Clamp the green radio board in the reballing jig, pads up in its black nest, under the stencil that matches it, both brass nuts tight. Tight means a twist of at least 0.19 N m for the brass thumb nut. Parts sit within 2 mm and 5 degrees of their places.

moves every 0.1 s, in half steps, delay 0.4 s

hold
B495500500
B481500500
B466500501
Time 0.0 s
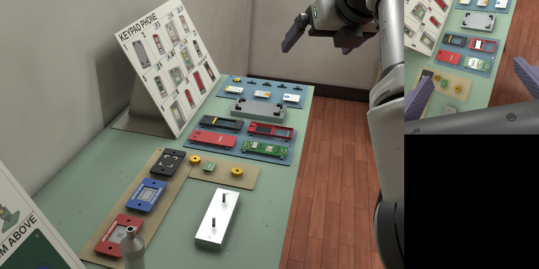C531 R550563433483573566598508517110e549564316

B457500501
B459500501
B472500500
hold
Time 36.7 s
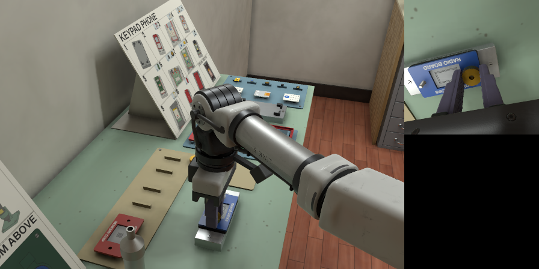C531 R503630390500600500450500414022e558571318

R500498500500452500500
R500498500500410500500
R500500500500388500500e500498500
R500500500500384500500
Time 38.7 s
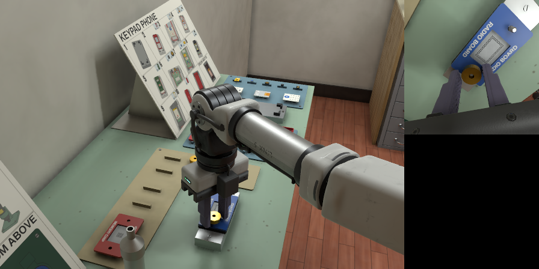C531 R503630390501600500568500573030e558564318

R500498500499382502500
R500500500499382502500
R500500500500384500500
R500500500500384500500
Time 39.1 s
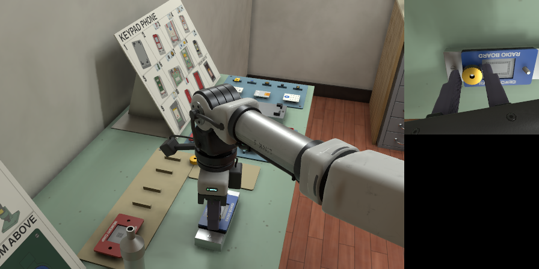C531 R503630390501600500481500598030e558562319

R500500500500384500500
R500500500499390502500e502490501
R500500500500428500500
hold
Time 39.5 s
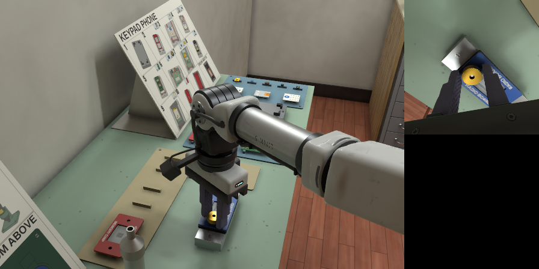C531 R503630390501600500421501561030e558559320

R500500500500496500500
R500500500500500500484
hold
R500500500
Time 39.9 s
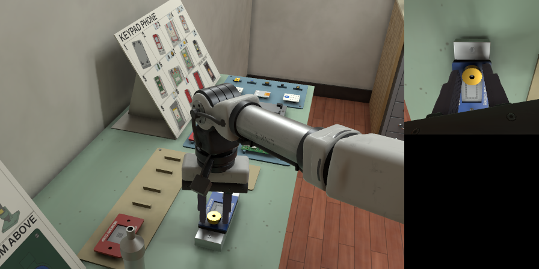C531 R503630390501600500400501502030e558557320

hold
hold
hold
R500500500500546500500
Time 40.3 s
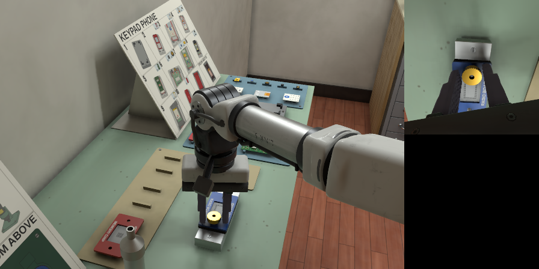C531 R503630390501600500400501502023e558557320

R500500500500594500500
R500500500500616500500
R502500501500616500500
R502500501500616500500
R502500501501618498500
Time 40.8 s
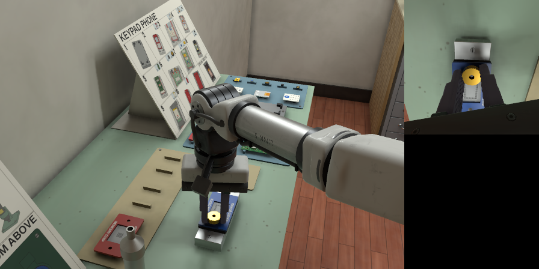C531 R503630390501600500406501533023e558558320

R500500500501618498500
R500500500501618498500e499518497
R500500500500616500500
R501500498500616500500
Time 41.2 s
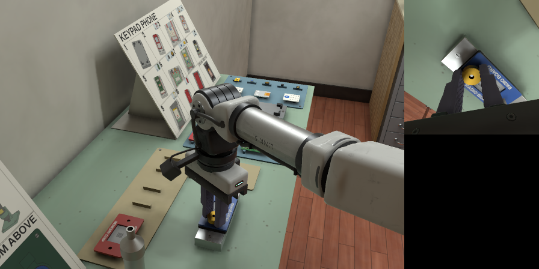C531 R503630390500600500461500592022e558561319

R501500498501618498500
R501500498499618497500
R501500498500616500500
R501500498500616500500e501516496
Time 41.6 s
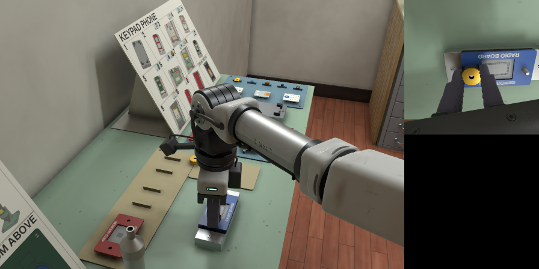C531 R503630390500600500542500591022e558564318

R501500498501618498500
R501500498499618497500
R501500498498616499500
R501500498498616499500
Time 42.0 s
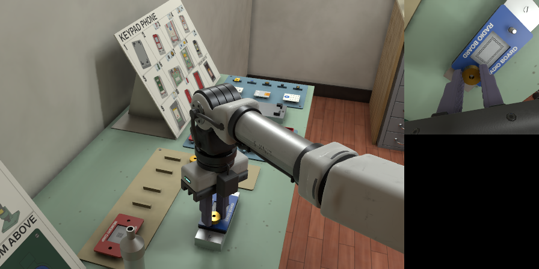C531 R503630390500600500592500540022e558566318

R501500498498618499500
R501500498499618497500
R501500498499618497500
R501500498498616499500
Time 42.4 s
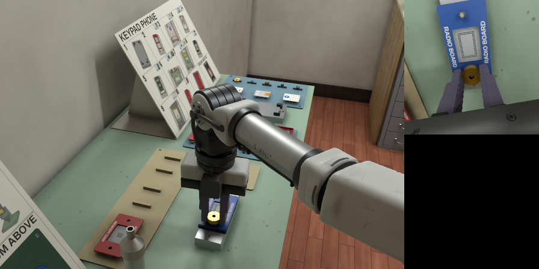C531 R503630390500600500591500459022e558568318

R501500498500616500500
R501500498500618500500e501512498
R501500498498618499500
R500500500498610499510
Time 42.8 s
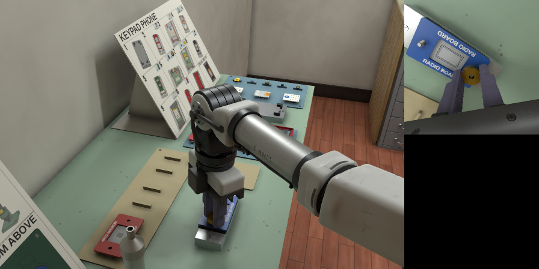C531 R503630390501600500530500405022e557570318

R500500500498570499508
R500500500500528500500
hold
hold
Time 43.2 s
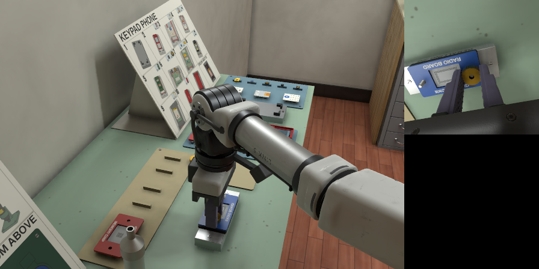C531 R503630390501600500450500413022e557571318

hold
R500500500500492500500
R500500500500454500500
R500500500500412500500
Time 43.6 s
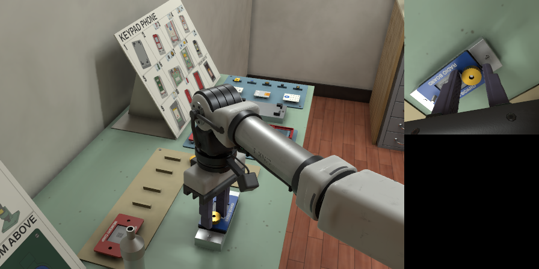C531 R503630390501600500433500426030e557571318

R500500500500388500500
R500500500500382500500e500496500
R500500500500382500500
R500500500500384500500
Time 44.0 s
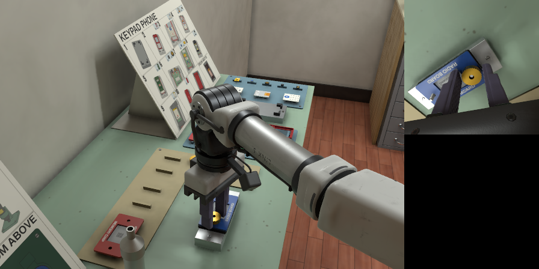C531 R503630390501600500450500414030e557571318

R500500500499384502500
R500500500499382502500
R500500500500382500500e500498500
R500500500500384500500
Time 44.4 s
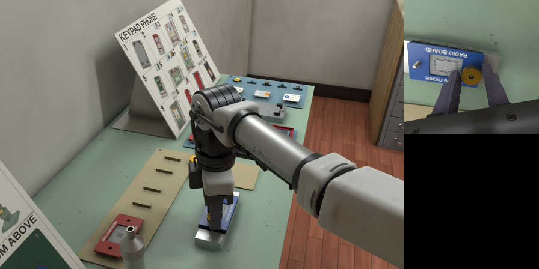C531 R503630390501600500540500408030e557569318

R500500500500384500500
R500500500500382500500
R500500500500382500500
R500500500499384502500
